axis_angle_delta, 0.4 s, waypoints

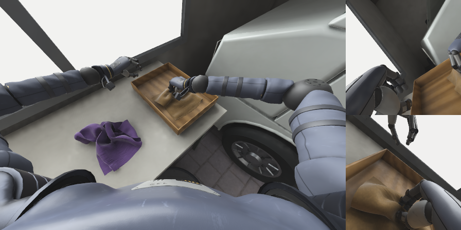R 580 30 41, 19 19 -96, 69 67 27, 2, tips 14 37 124, 22 55 126, 4 53 126, -13 50 122, -27 50 109. L 629 221 137, 49 -42 -77, -58 50 -64, 20, tips 15 -29 124, 21 -64 125, 4 -65 125, -13 -64 122, -28 -67 109. Base. Head 3 58. Camera 119 5 535, 53 3 -85, 6 -100 0

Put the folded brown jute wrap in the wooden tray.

right position: 0.0 0.0 0.0; gripper: 0.3; thumb: 0.1 -0.4 -0.1; index: -0.1 0.8 0.0; middle: 0.0 1.1 0.0; ring: 0.0 1.5 0.1; little: -0.2 1.3 0.1
left position: 0.0 0.0 0.0; gripper: 2.0; thumb: 0.0 0.0 0.1; index: 0.0 0.0 0.0; middle: 0.0 0.0 0.0; ring: 0.0 0.0 0.0; little: 0.0 -0.1 0.0
base: 0.0 0.0 0.0
head: -0.1 -0.1
